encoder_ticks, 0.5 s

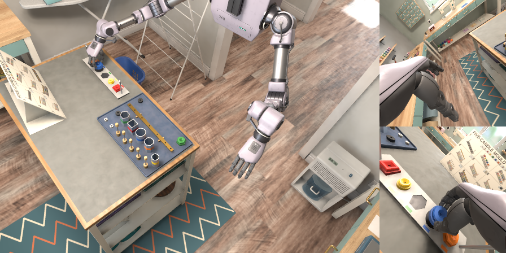R joints 8 48 66 66 -48 -31, 472 -626 58, 2 -2 -100, 100 9 2, 39, tips 15 20 124, 23 73 125, 5 75 125, -12 43 56, -28 40 51. L joints 32 28 98 27 -92 4, 592 425 293, 0 0 -100, -100 0 0, 96, tips 15 12 123, 26 -105 124, 5 -106 125, -16 -106 122, -40 -102 103. Torso joints 784. Base. Camera 1197 527 1292, -49 -30 -82, -62 78 9
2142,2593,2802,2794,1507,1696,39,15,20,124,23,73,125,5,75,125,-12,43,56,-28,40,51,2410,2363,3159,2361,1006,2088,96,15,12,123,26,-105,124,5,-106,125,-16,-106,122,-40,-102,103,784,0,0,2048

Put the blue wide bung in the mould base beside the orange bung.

2154,2578,2776,2789,1515,1674,24,17,38,120,22,65,124,5,64,121,-12,43,56,-28,40,51,2410,2363,3159,2361,1006,2088,96,15,12,123,26,-105,124,5,-106,125,-16,-106,122,-40,-102,103,784,0,0,2048
